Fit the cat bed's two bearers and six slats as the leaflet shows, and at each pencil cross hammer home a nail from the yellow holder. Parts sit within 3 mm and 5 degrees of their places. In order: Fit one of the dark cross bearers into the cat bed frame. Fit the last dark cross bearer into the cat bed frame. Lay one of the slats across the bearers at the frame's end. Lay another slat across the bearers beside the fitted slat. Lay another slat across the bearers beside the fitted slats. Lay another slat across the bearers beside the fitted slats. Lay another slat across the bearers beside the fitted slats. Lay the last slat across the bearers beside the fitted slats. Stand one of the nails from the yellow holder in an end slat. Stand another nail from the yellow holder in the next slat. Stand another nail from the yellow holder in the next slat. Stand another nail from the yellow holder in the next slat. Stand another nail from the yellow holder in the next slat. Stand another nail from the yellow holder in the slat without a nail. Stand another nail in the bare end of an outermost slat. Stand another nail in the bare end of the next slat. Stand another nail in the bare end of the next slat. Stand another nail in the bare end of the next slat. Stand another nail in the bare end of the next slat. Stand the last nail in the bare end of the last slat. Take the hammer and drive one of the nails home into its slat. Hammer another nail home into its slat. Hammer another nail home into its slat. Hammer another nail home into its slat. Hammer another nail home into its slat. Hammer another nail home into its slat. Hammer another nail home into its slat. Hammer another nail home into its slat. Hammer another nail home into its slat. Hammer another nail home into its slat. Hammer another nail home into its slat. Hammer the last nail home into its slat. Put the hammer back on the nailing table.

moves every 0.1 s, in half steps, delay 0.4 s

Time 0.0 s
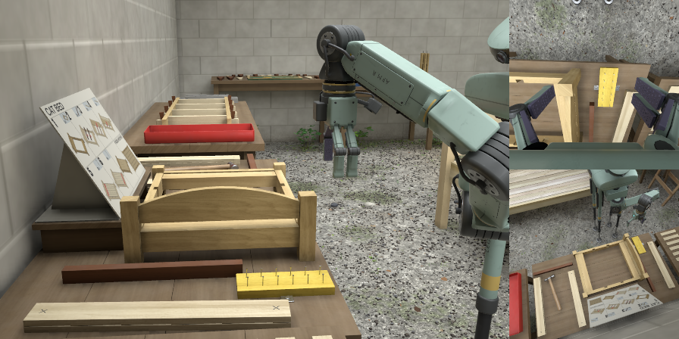C515 R544567488500600500510500401120e598549430

hold
R500496500
R500488500e500488500
R500476500e500476500
R500464500e500464500
R500454500e500458502
R500446500e499454504
R500456500e500458502
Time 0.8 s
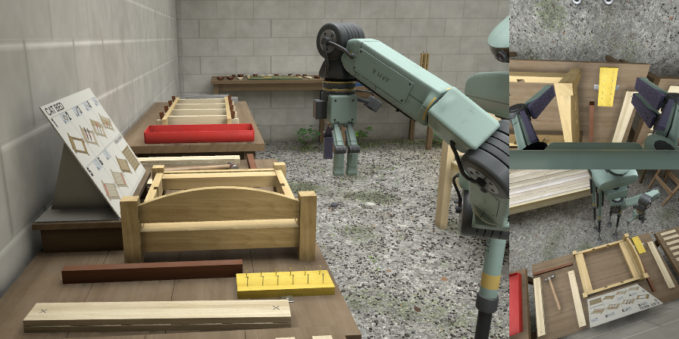C515 R544565488500600500510500401120e598548431

R500462500e500460500
R500462500e500460498
R500456500e500458500
R500458500e500458500
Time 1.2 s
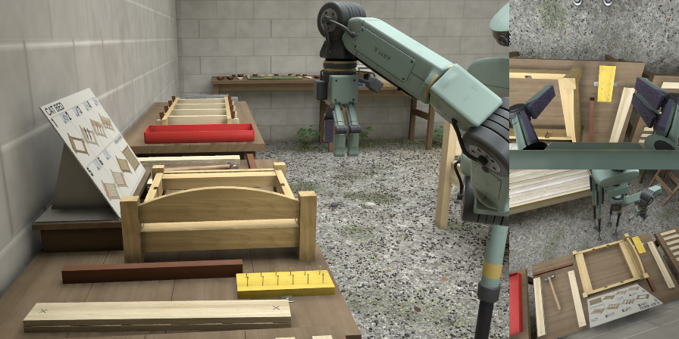C515 R544555488500600500510500401120e598540431

R500458500e500458500
R500460500e500458498
R500456500e500456500
R500454500e500454500
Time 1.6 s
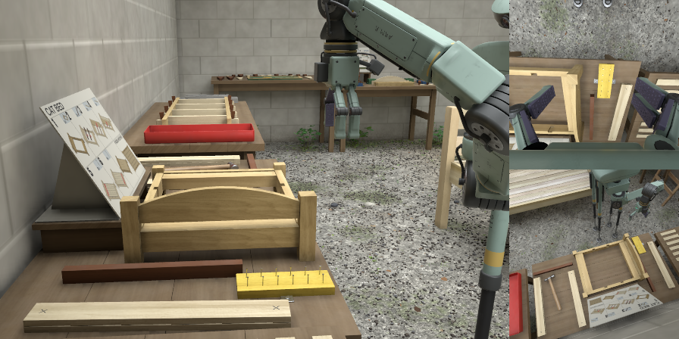C515 R544547488500600500510500401120e598531431

R500456500e500456500
R500458500e500458500
R500460500e500460500
R500460500e500460500
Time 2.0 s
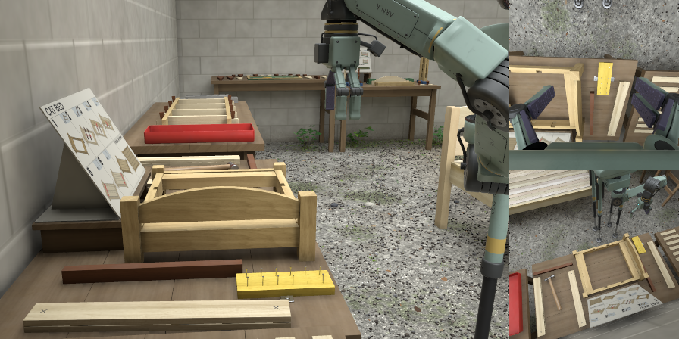C515 R544538488500600500510500401120e598522431

R500460500e500460500
R500462500e500460498
R500468500e501462496
R500480500e501472496
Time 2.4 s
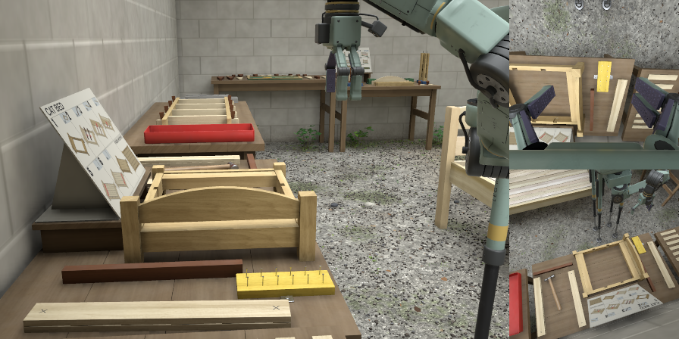C515 R544529488500600500510500401120e598513431

R500492500
hold
hold
hold
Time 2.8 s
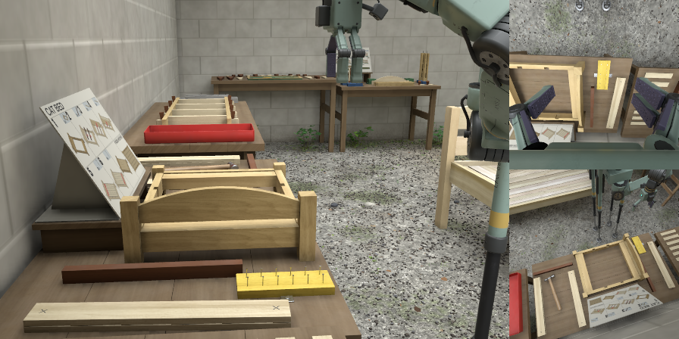C515 R544522488500600500510500401120e598505431

hold
hold
B502496500
B506491499
B511484499
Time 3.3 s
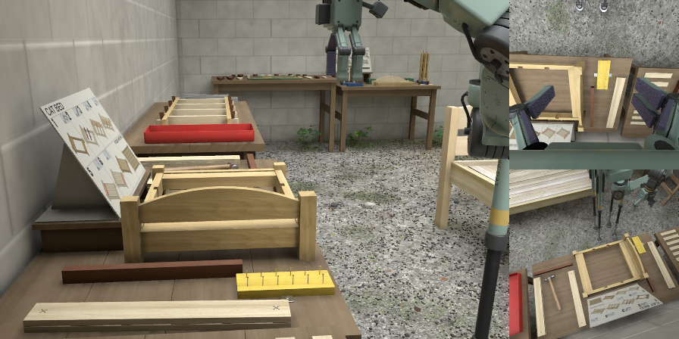C515 R544522488500600500510500401120e598504430

B515478498
B518472498
B522467498
B524463497
B526461497
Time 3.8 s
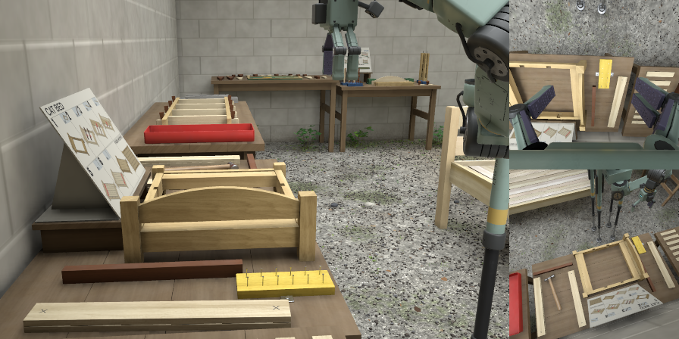C515 R542521491500600500510500400120e596504434

B527459497
B529456497
B529456497
B529456497
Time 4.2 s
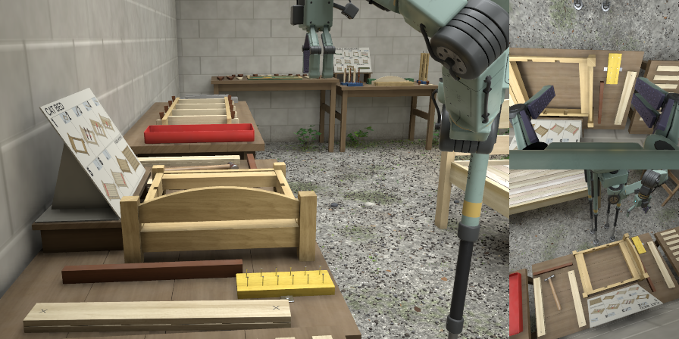C515 R532522505500600500509500400120e585504446

B527459497
B526461497
B524464497
B521468497
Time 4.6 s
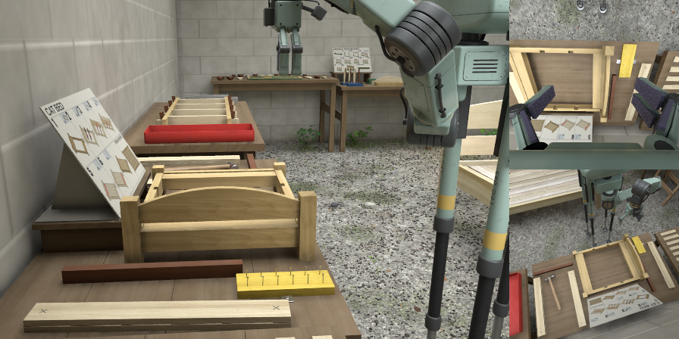C515 R518522523500600500508500400120e572504464

B518472498
B514478499
B510485499
B506492499
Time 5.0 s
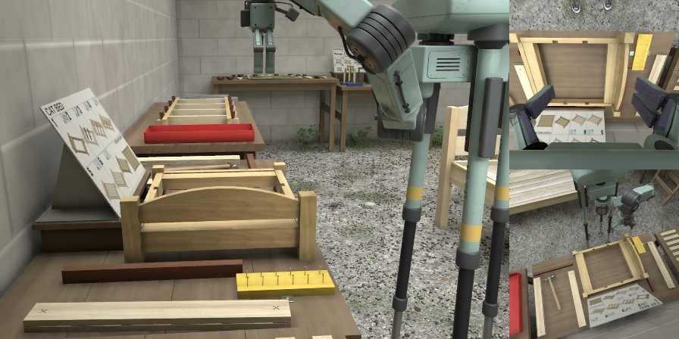C515 R506522539500600500508500400120e559504480

hold
hold
hold
hold
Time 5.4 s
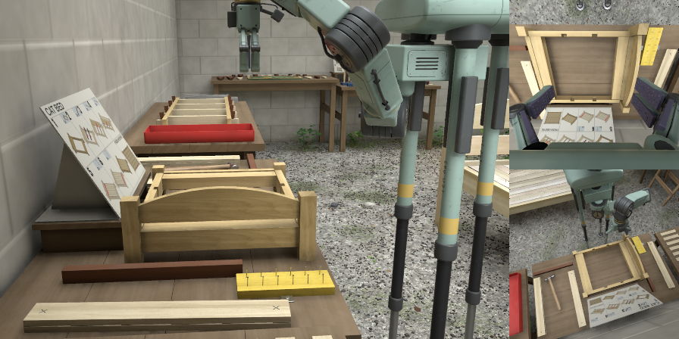C515 R499522549500600500507500400120e552504489

hold
hold
R502502502502500500500
R503504507504500499500
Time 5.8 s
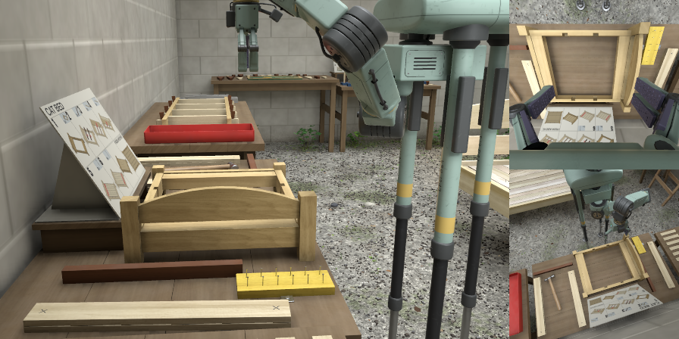C515 R499521549500600500507500400120e551504490

R504506511509500495500e505502497
R507508517513500494500e507500497
R509508522517498493500e509504493
R514510529522498489500e507508491
R515510533526498488500e510510489
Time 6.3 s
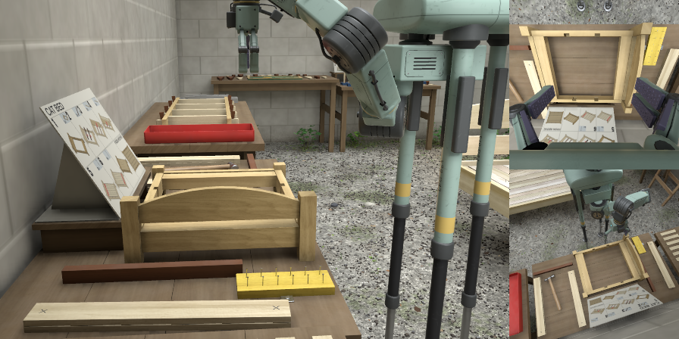C515 R499522550501600502507502400120e551504490

R518508539530496487500e512510488
R519502544535494483500e514512486
R521496548539492482500e517514484
R520490552544488479500e519516483
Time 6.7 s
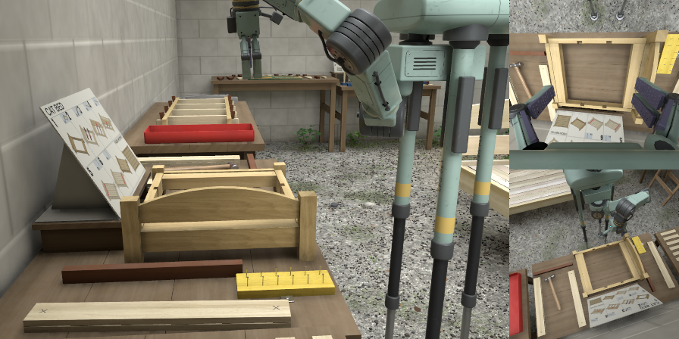C515 R501524556507599515508515401120e552505489

R520480554548486475500e519518481
R517466555553482472500e524518479
R512454553555478470500e526520480
R505442547558474467500e527522480
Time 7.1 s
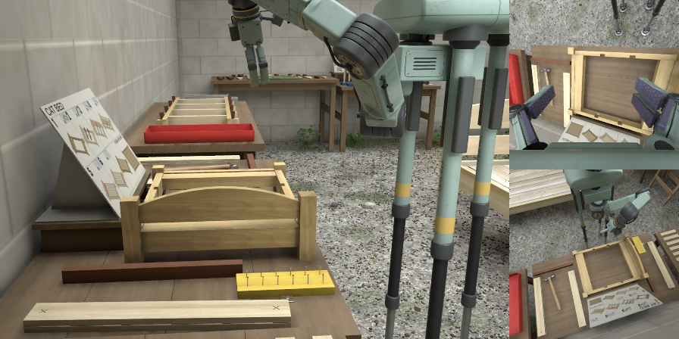C515 R505524565516590540516537409120e555507486

R494430538561472463500e529524480
R480420525563468459500e532526479
R464410510564464455500e534526479
R448406494564460452500e536528479
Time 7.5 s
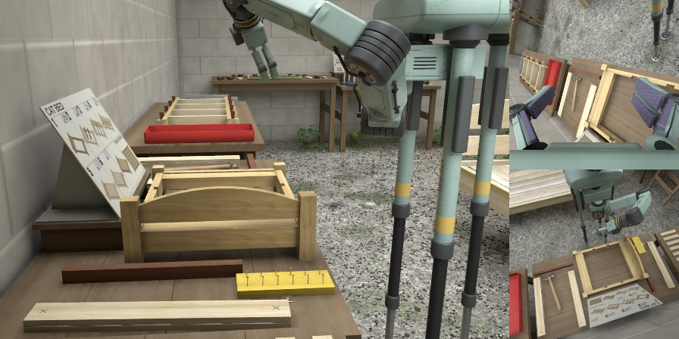C515 R508517576524565572537562431120e560510482

R432408471565458448500e538530480
R415414446568456442500e540532480
R401426421569454436500e542532480
R388444399570452432500e546534481
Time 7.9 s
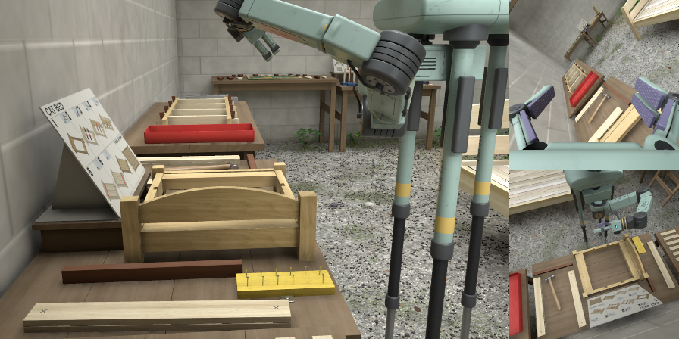C515 R503500580516522596568568473120e566514479

R380470374568452428500e547534483
R381502357569456424500e547534485
R387536344569458420500e549534487
R396572338570460416500e550534490
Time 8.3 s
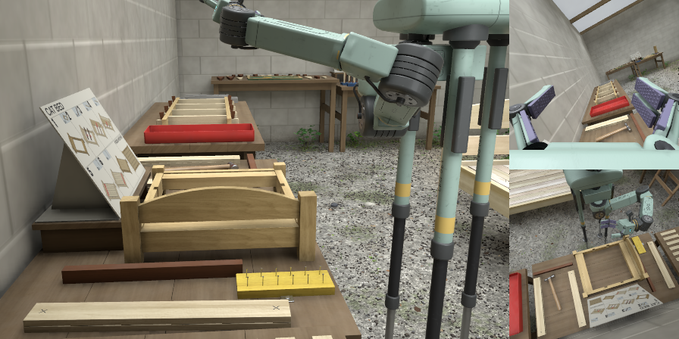C515 R485483568484475596591534524120e574520475

R412606340568464414500e550536492
R428640345571466408500e548536493
R449670360572470404500e545536495
R470686384574476402500e535532493
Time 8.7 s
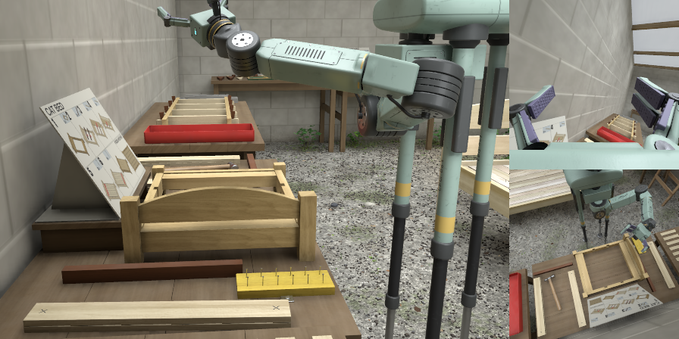C515 R462485539439456566579466551120e583526472

R486684411574482402500e521524497
R495672428570482406500e504510499
R503640454560484416500e488494500
R504614460551478421500e474484500
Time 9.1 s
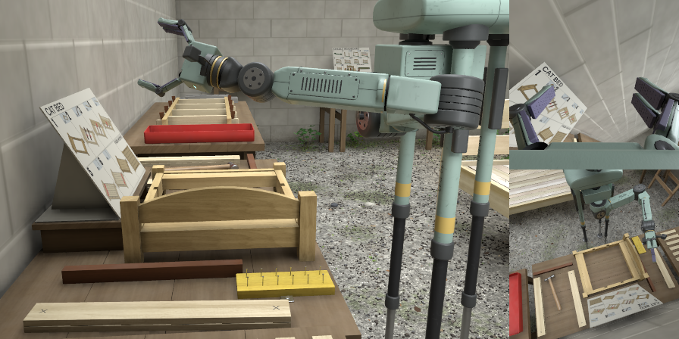C515 R449515509407483532527408529120e593532471

R504588464546474426500e462482500
R506574464542468430500e449478502
R508556465535464435500e447476504
R510540463528460440500e444478505
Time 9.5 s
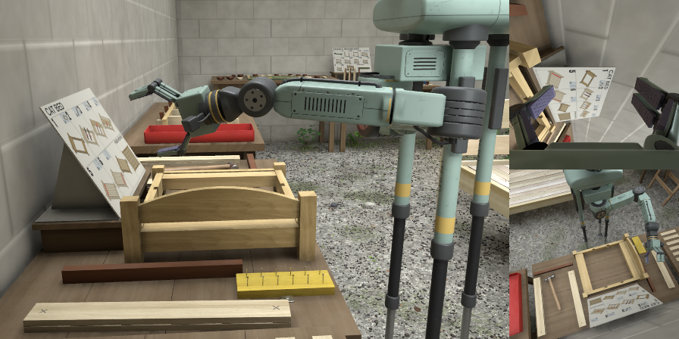C515 R448548496408530524465408481120e595536470

R516530462523456443500e442478507
R520524465521454447500e446482508
R523514469518454450500e448480510
R526506474515452454500e452484511
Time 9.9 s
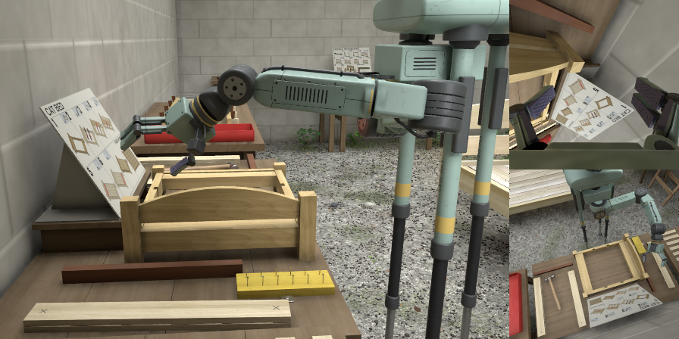C515 R449562488426565519437444446120e585534470

R530500476513452457500e456484511
R529498480508456461500e458486511
R531494483506458464500e460486512
R530490487503460466500e464488512
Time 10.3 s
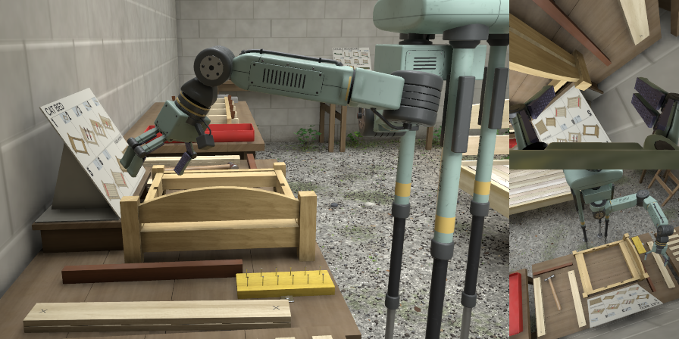C515 R454566481450586511445478420120e575530472

R530486489503462470500e468492511
R526484492502466474500e470490511
R523486494500470478500e476492510
R521488495499474480500e476492510
